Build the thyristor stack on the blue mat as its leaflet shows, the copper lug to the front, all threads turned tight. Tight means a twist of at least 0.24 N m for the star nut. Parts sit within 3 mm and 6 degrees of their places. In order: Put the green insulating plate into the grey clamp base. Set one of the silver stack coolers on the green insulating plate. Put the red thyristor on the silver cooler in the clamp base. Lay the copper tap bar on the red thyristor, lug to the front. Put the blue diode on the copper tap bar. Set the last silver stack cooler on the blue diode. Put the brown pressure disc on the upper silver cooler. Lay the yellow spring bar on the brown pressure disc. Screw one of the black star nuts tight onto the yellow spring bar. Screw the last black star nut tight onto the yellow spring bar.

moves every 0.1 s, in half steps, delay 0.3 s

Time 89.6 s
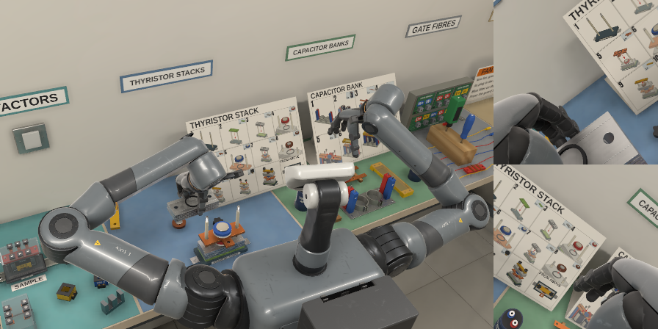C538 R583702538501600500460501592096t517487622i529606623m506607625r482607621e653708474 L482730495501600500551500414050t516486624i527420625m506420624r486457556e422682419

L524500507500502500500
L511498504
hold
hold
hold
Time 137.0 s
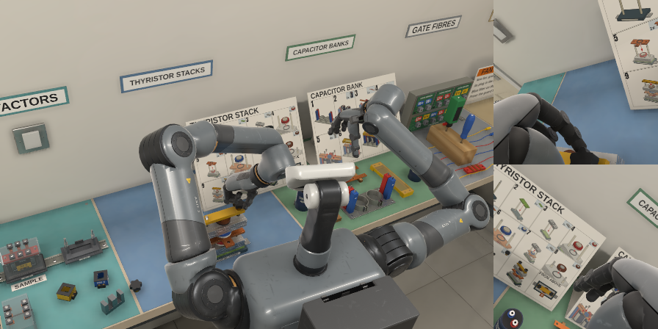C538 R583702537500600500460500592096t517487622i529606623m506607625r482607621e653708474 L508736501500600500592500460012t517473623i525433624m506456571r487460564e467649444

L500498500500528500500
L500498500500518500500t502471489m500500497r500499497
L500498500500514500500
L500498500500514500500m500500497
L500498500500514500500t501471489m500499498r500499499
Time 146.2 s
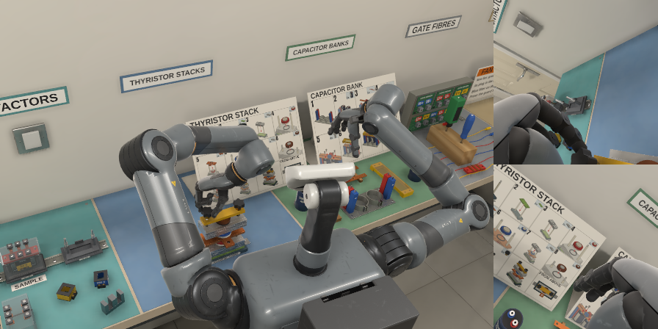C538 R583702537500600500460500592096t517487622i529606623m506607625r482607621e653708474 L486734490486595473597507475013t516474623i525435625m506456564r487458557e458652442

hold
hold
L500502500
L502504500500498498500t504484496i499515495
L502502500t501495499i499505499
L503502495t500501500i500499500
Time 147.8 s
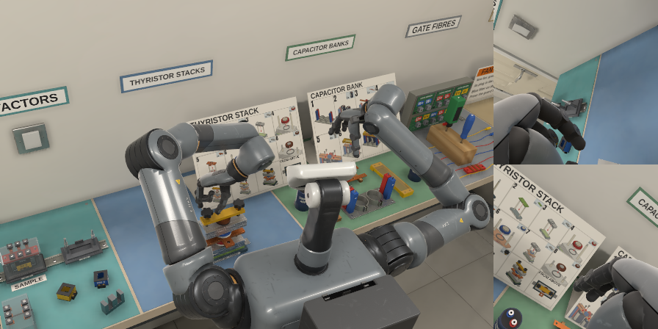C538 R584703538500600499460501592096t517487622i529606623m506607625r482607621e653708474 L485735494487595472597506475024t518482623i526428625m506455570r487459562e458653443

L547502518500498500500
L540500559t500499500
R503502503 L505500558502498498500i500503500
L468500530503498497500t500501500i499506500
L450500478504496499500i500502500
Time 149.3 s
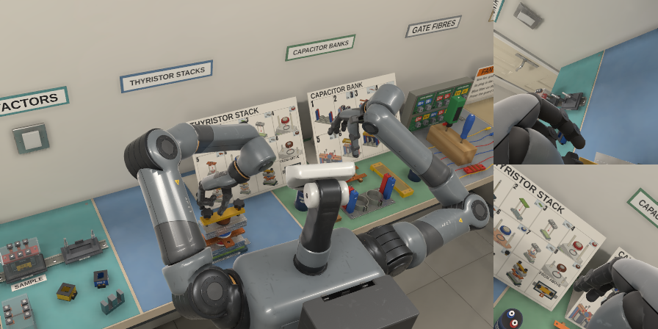C538 R584703538500600499460501592096t517487622i529606623m506607625r482607621e653708474 L487735495491597477598505483021t517479624i526427625m506456575r487460567e458653444

L532500470502498500500t498494499e516488498
L544500523502496500500
L532500561502496500500
L496502556503498497500
L465502526503498497500t500501500i499506499
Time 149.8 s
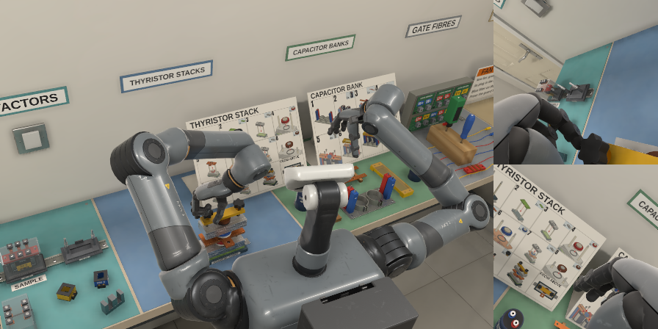C538 R583702537501600500460500592096t517487622i529606624m506607625r482607621e653708474 L488735487493598479599505486023t517480623i526424625m506456575r487460567e458651441

L456500475504496499500i500502500
L470498437
L503500442502498500500i500499500
L535500472502496500500t498493500
L544500523502496500500t500497500e537498529
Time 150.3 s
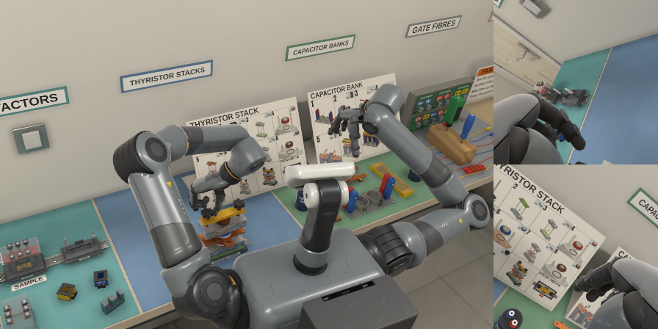C538 R583702537500600500460501592096t517487622i529606624m506607625r482607621e653708474 L483735489495598482599503489027t518486624i526428625m506456575r487460567e454652438

L530500561502496500500
L494500557503498497500i500504500
L463502527504498499500i499507500
L456500475504498499500i500502500
L471500435504496499500
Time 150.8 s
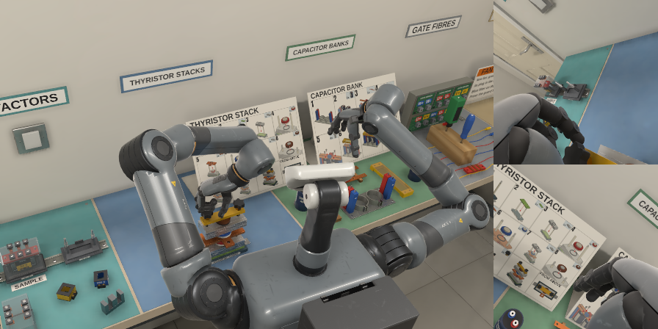C538 R583702538500600500460501592096t517487622i529606623m506607625r482607621e653708474 L489735494496599484600503493022t517480624i526426625m506456575r487460567e458652443

L507500439502496500500t498498500
L535500472502498500500t498493499
L541500526502498500500t499497500
L527500564502496500500t500499500e539508536
L492500557
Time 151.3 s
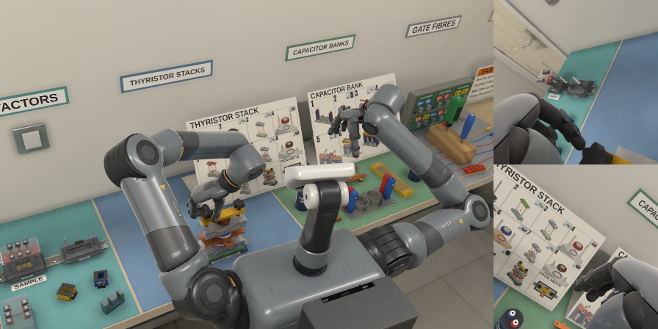C538 R583702537501600500460500592096t517487622i529606624m506607625r482607621e653708474 L487735484497599487600502495022t517480624i526428625m506456575r487460567e454651438

L462502523502498500500t500501500i499506499
L459500470504496499500i500502500
L475498434506496499500
L510500443i500499500
L538500475502498500500t498493499
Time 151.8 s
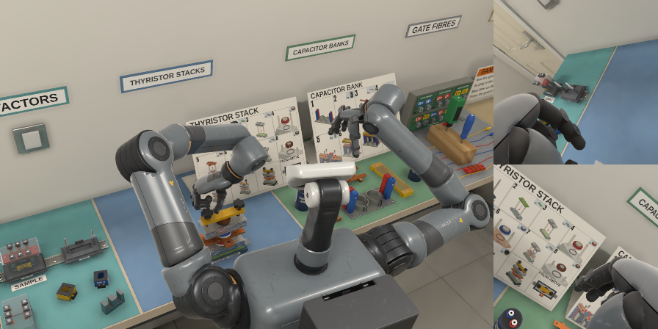C538 R583702538500600499460501592096t517487622i529606624m506607625r482607621e653708474 L484736492498599489600502499024t518483624i526428625m506456575r487460567e454652439

L541500528502496500500t500497500
L523500565502496500500
L488502558502498500500i500504500e512508516
L462502523504498499500i499507500e485500489
L461500470504496499500i500502500e466492467
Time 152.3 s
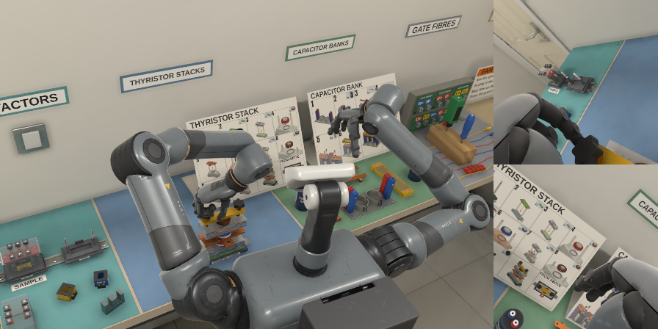C538 R583702537501600500460500592096t517487622i529606624m506607625r482607621e653708474 L489735491498600492600502502024t517480624i526422625m506456575r487460567e457652441

L477498433504496499500e466486458
L512500442e491488479
L538500477502498500500e518494508
L539500528502496500500
L521500565502496500500
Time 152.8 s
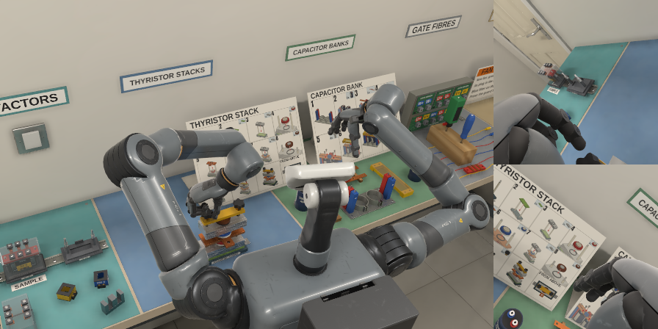C538 R583702537500600500460500592096t517487622i529606623m506607625r482607621e653708474 L485736485499600495600501505024t517482624i526428625m506456575r487460567e452650435

L486502556504498499500
L460502521504498499500i499506499
L460498468504496499500
L481498433504496499500
L516500443i500499500
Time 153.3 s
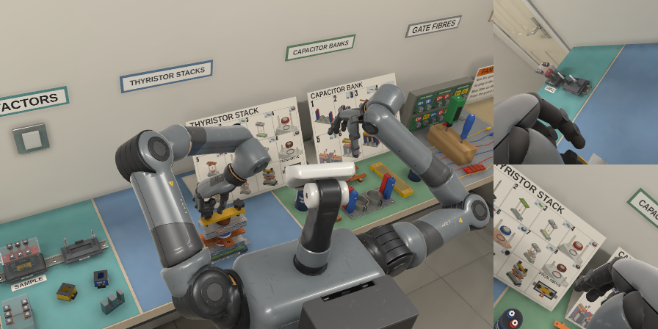C538 R583703538500600499460501592096t517487622i529606624m506607625r482607621e653708474 L485736494500600497600501508022t517480624i526427625m506456575r487460567e455652440

L540500477502498500500t498493499e525490509
L538502531
L521502567t500499500
L508500554500500500500t500501500
L505502521t500501500i499507500
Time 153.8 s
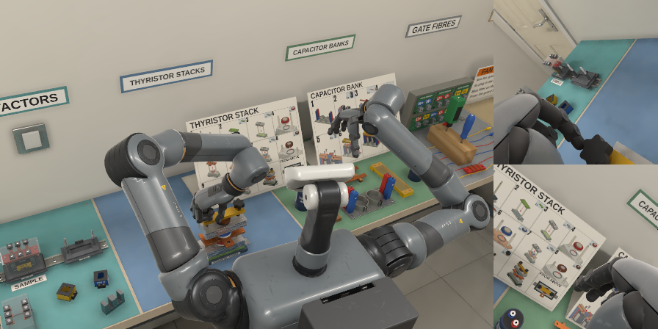C538 R583702537501600500460500592096t517487622i529606623m506607625r482607621e653708474 L489736487500600500599500511023t517479624i526424625m506456575r487460567e455650438

hold
Li500501500
L493498497
L474500502
L455500500i500499500
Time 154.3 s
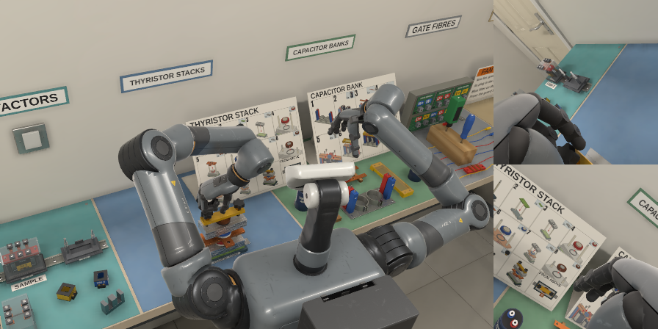C538 R583702537500600500460500592096t517487622i529606624m506607625r482607621e653708474 L490736494500600500599500511022t517480624i526428625m506456575r487460567e458651442

L462500467
L484500436
L518500445
L540500477t498493499e525490511
L537500529
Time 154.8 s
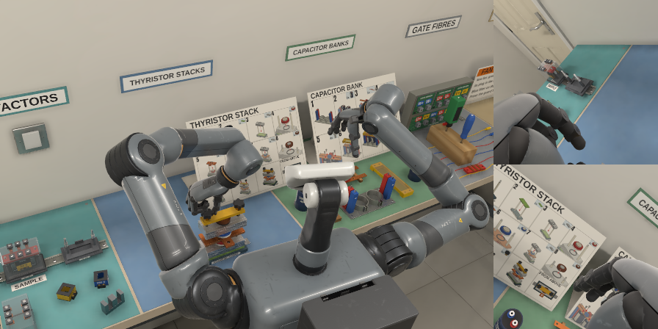C538 R583702538500600499460501592096t517487622i529606624m506607625r482607621e653708474 L484736488500600500599500511028t519486624i526427625m506456575r487460567e451651435

L517500566t500499500
L484502557
L460502521i499507499
L462500467i500502499
L483498432
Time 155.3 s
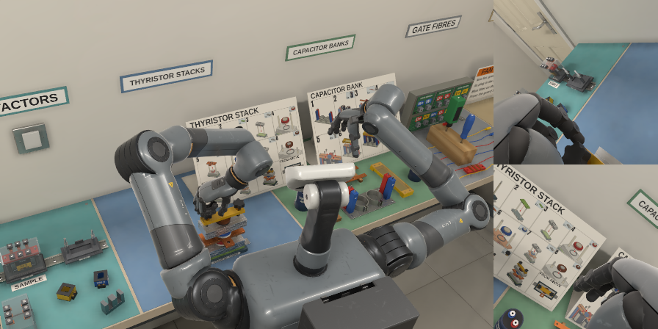C538 R583702538500600500460501592096t517487622i529606623m506607625r482607621e653708474 L488736494500600499599500511023t517480623i526426625m506456575r487460567e457651440

L516498443
L540500479t498493500i500499501e525490509
L538502533t499497500
L517502568t500499500
L484500557
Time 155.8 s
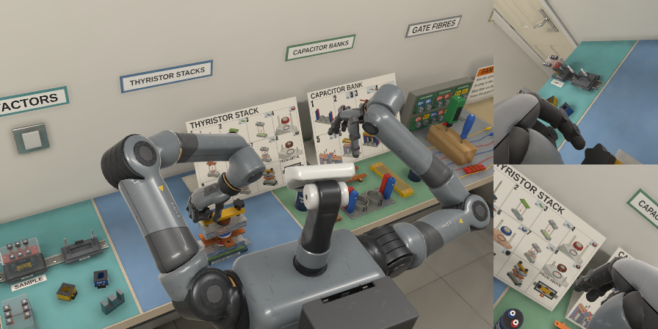C538 R583702537501600500460500592096t517487622i529606624m506607625r482607621e653708474 L487736484500600500599500511022t517480624i526427625m506456575r487460567e454650436

L459502519i499507499
L460500466t500501500
L483498432i500501500
L518498443i500499500
L540500479t498493499e523490511
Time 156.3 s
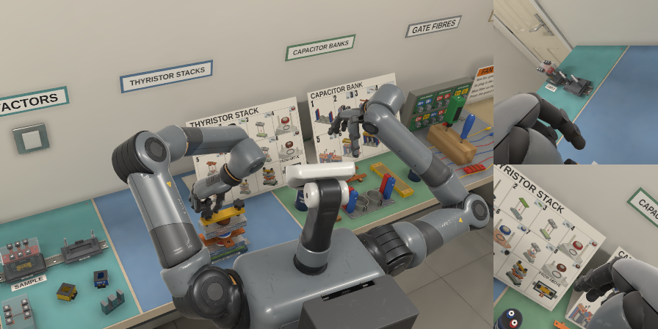C538 R583702538500600500460501592096t517487622i529606623m506607625r482607621e653708474 L484736492500600500599500511024t519482624i526428625m506456575r487460567e453651437

L536500533e536500531
L515502568t500499500e531510536
L484502557
L459502519i499507499
L462500466i500502500
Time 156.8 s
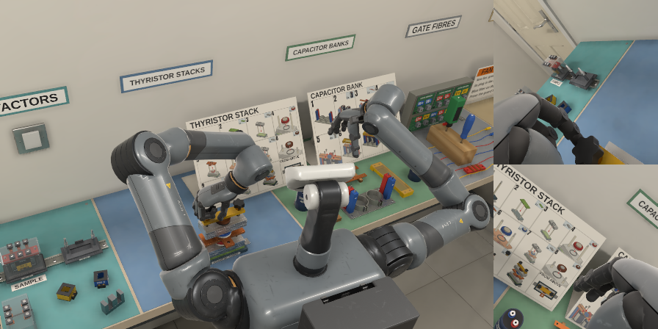C538 R583702537500600500460500592096t517487622i529606624m506607625r482607621e653708474 L489736491500600500599501511024t517480623i526422625m506456575r487460567e457651440

L483498432
L516498443
L540500477t496492499
L538500531t499497499
L517502566t500499500
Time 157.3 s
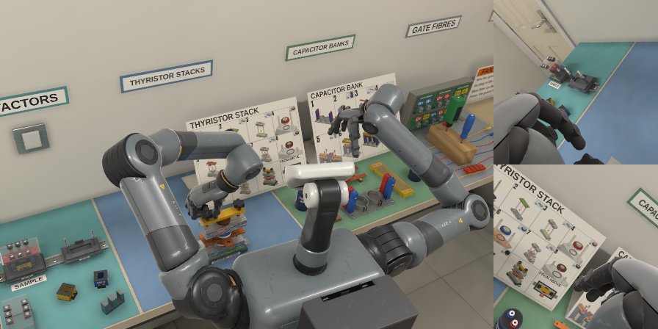C538 R583702537500600500460500592096t517487622i529606624m506607625r482607621e653708474 L485736485500600500599500511024t517483624i526428625m506456575r487460567e452650435

L484500557
L460500521i499507499e483500487
L462500467e471488463
L485498432i500501500
L518500441i500499500
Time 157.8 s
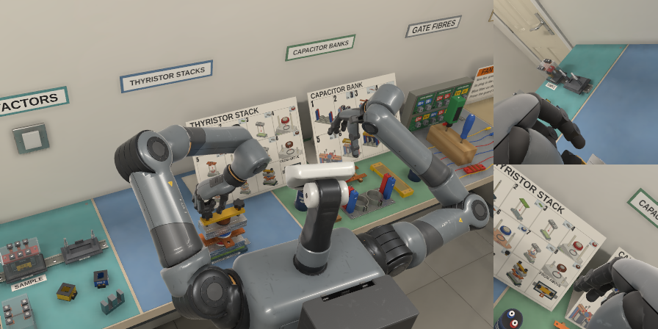C538 R583703538500600499460501592096t517487622i529606624m506607625r482607621e653708474 L485736494500600499599500511021t517480624i526427625m506456575r487460567e455651439

L538500475t495492499i500499500
L535500529t499497499
L517500566
L484500557t501501500
L462500523i499507500
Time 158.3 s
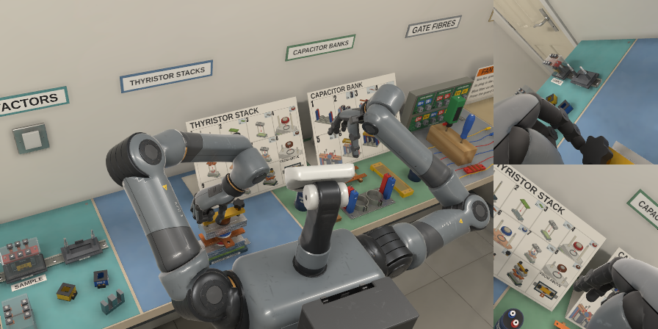C538 R583702537501600500460500592096t517487622i529606623m506607625r482607621e653708474 L489736487500600500599500511023t516479623i526425625m506456575r487460567e456650438

L476500485i500502500
L504498462
L512498473
hold
L502502502
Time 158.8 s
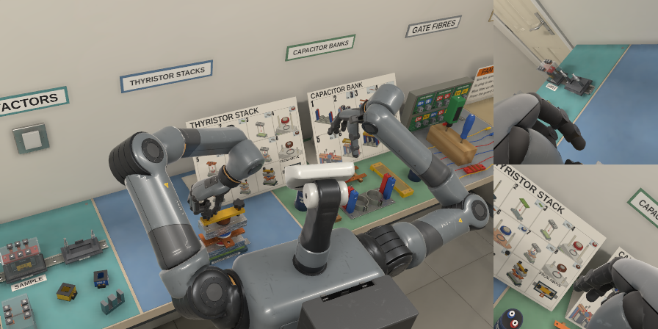C538 R583702537501600500460500592096t517487622i529606623m506607625r482607621e653708474 L485736490500600500599500511022t517481623i526428625m506456575r487460567e454651438

hold
hold
hold
L502498498500484500500e509496504
L503498497500470500500
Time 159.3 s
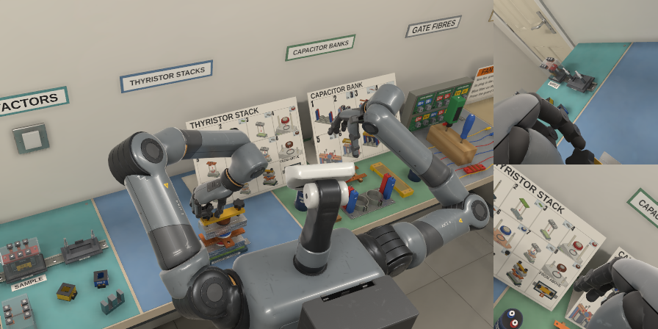C538 R583702537501600500460501592096t517487622i529606623m506607625r482607621e653708474 L486736489500600500599500511022t517481623i526428625m506456575r487460567e454651438

L502500500500464500500
L500502500500464500500
L500500500500464500500
L500498498500464500500
L502500500500464500500
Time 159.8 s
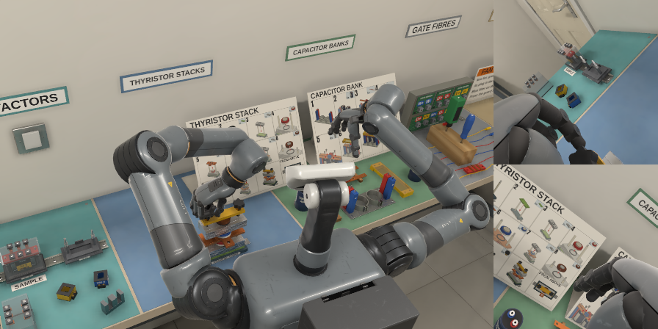C538 R583702537500600500460500592096t517487622i529606623m506607625r482607621e653708474 L487736489500600500594500535022t517481623i526428625m506456575r487460567e456652441

L502500500500466500500t500498500i500503500
Lt500495500i500505500
L500500500500500498500
L500500498500506498500t500496500i500505500
L500500498502508500500t499496500i500501500
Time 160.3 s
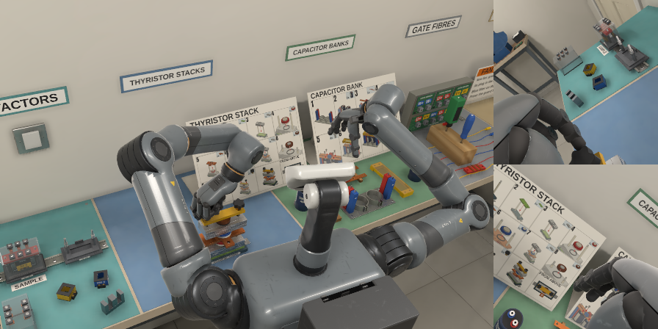C538 R583702537500600500460500592096t517487622i529606623m506607625r482607621e653708474 L487736489500600500580500560019t517479623i526430625m506456575r487460567e457654443

L500500500502516500500t500496499i500505499
L500500500500526500500t501485496i499515495m500500498r500500498e504488491
L498500500500534500500t502475492i498526490m500500497r500500497
L498498500500538502500t503473491i498528488m500500497r500500497
L498498500500538502500t503472490i498528488m500500497r500500497
